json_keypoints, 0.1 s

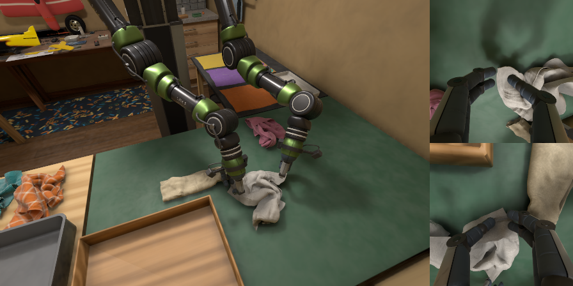R 651 88 36, -1 -1 -100, -99 -15 1, 20, tips 0 -19 145, 12 18 146, -12 18 147. L 662 277 49, -1 0 -100, 69 -73 -1, 20, tips 0 19 145, 12 -18 146, -12 -18 146. Base. Camera 986 -65 600, -68 21 -70, 32 95 -4
{"right": {"points": [652.6, 89.3, 156.1, 670.9, 91.4, 35.9, 631.5, 85.5, 36.4], "thumb": [0.0, -19.1, 145.2], "index": [11.5, 17.7, 146.4], "middle": [-11.5, 18.0, 146.6]}, "left": {"points": [663.0, 277.3, 169.5, 675.7, 262.8, 49.4, 648.3, 291.7, 49.6], "thumb": [0.0, 19.2, 145.2], "index": [11.5, -17.6, 146.2], "middle": [-11.5, -17.9, 146.4]}, "base": [0.0, 0.0, 0.000]}

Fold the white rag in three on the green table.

{"right": {"points": [652.5, 89.5, 148.1, 670.1, 93.3, 27.8, 631.0, 85.5, 28.4], "thumb": [0.0, -19.4, 145.3], "index": [11.5, 17.6, 147.0], "middle": [-11.5, 17.7, 146.7]}, "left": {"points": [662.0, 276.9, 156.5, 674.4, 263.1, 36.2, 646.7, 292.4, 36.8], "thumb": [0.0, 19.4, 145.3], "index": [11.5, -17.9, 146.3], "middle": [-11.5, -18.1, 146.2]}, "base": [0.0, 0.1, 0.000]}
